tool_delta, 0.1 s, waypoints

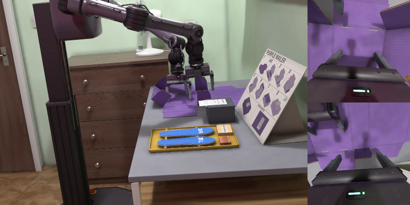R 175 486 1767, 8 99 14, 100 -7 -6, 110. L 78 550 1866, -2 94 -35, -100 0 6, 100. Base. Camera 567, -3 29 96, 100 9 0

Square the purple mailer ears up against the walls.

R498488512500499500500 L495501511500499500500 B499499500
